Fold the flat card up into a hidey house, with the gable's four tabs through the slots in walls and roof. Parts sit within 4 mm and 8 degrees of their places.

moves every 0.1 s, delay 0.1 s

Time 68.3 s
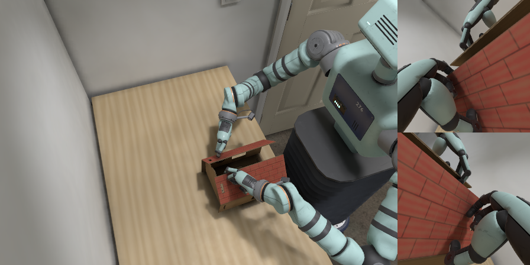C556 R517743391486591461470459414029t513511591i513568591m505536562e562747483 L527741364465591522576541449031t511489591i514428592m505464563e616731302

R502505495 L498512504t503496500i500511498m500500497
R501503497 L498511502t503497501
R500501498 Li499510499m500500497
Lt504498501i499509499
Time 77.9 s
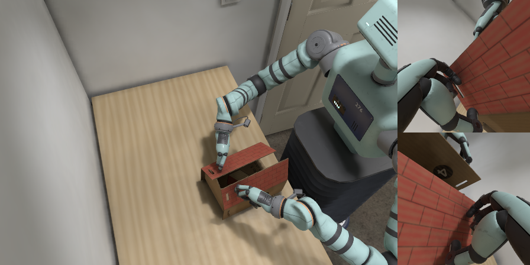C556 R517743381493593463484463409028t513511590i513568591m505536562e555744475 L533739350452585522577553465029t513489591i513433591m505463563e634736299

hold
hold
R501499500 L498499505499500499500
R502500499 L496501510499500497500
R502501500 L495502512498500496500
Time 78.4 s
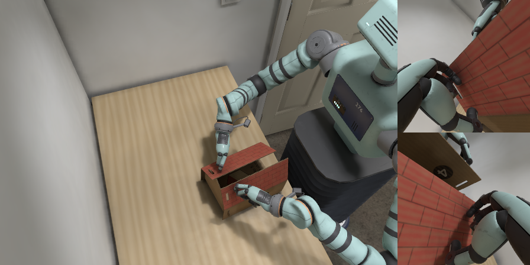C556 R517744381493593463484463409028t513511590i513568591m505536562e555744474 L533740351453586521578551465028t513489590i513433591m505463563e633736299

R501501500 L494503513497500495500
R501502499 L495504513497500494500i500499500
L495505512497500494500
R502502499500500499500i500500501 L496505510498500495500
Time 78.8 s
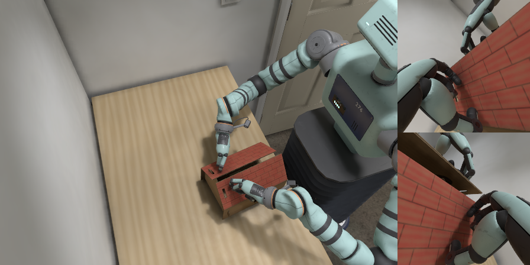C556 R518744381493593463483462409028t513511590i513568590m505536562e556744474 L530742356461590518582543463028t513489590i513433591m505463563e626736302

R502502499i500500502 L498505508498500496500
R502502499 L499503506498500497500
R502503499 L499502504i500498501
L499503503
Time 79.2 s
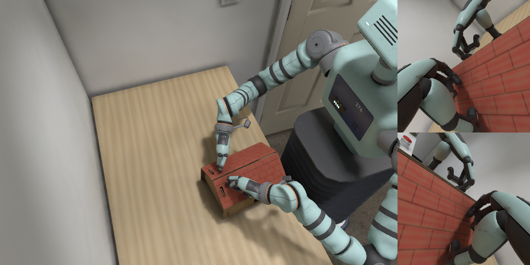C556 R518744380494592462483462409028t513511590i513567590m505536562e556745474 L529744359465593515584538462028t513489590i513434590m505463563e621736303

Ri500500502 L500503503
L500503503i499497502
R502504499i500500503 L500503503i499496502
hold
Li499496503
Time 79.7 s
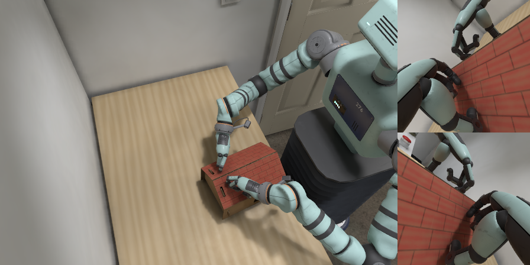C556 R518744380493592462483461409028t513511590i513567591m505536562e556745474 L529744359465592516584539463028t513489590i513434590m505463563e621737304

R502503499t500497501i499504504 L500502502t500502501i499493504
R500497503t501492507i500512510 L502496499t501508507i499485510
R497489508502500500500t500489511i499519513 L504488493t500511511i499477513
R493480516503501500500t500486512i501515511e490489508 L508479486499500497500t500514512i501478509
R492473523504503499500t500486506i503507504e486484513 L513472480498498496500t499514506i504489502
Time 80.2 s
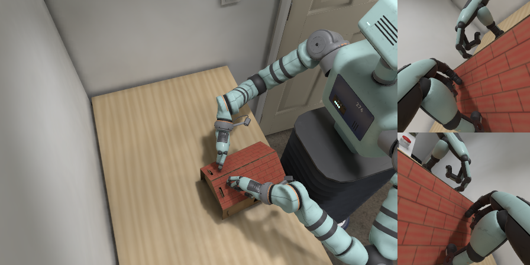C556 R517742382493592463482462409040t513504597i511576601m505536562e555743475 L530742357465592516584538462041t513496597i511422601m505463563e621735302

R493469529506505499500t501490501i501504500e483479519 L519468476498495495500t500510502i501499501
R495469533507507498500t500495499e483476521 L523469476497493493500t500505499
R495471533508508498500 L524471476497492492500
R495474530507507498500t499499500 L521474477497492493500
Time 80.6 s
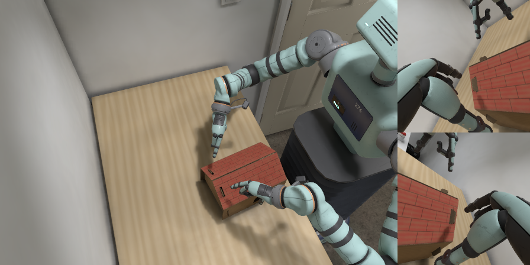C556 R513730394493595471475470408059t514490603i513587604m505536562e548735483 L537730347472595511589530467061t513510603i513410603m505463563e624723292

R496480523506505498500 L516480482498494494500
R497486516504504499500 L511486488499496496500
R498493508 L505492495
R500497502 L502497499
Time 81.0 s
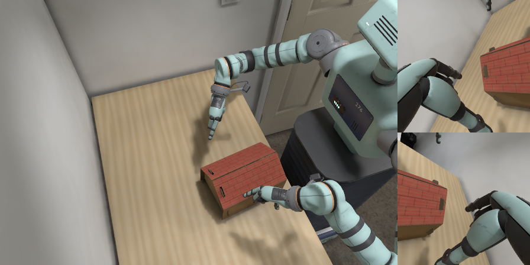C556 R511722405492598480466479408061t513489603i513588604m505536562e544725491 L545721339479598506594522475061t513510603i513411604m505463563e628710286

hold
hold
hold
hold
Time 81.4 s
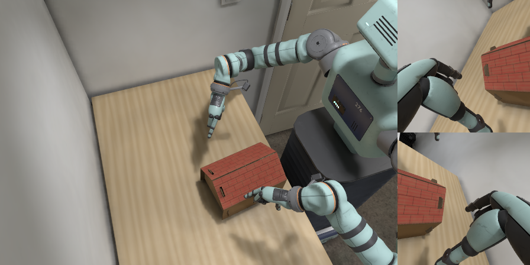C556 R511721405492598480466479408060t513489603i513588604m505536562e543725491 L545721339480598506595521475061t513510603i513411604m505463563e629710286

hold
hold
hold
hold
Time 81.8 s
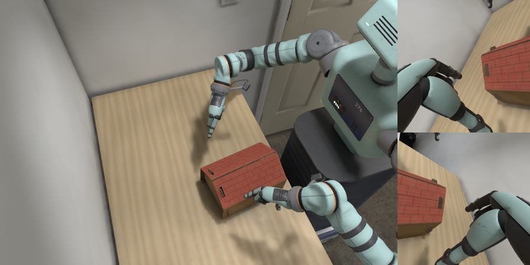C556 R511721405492598480466479408060t513489603i513588604m505536562e543725491 L545721339480598506595521475061t513510603i513411604m505463563e629710286

done
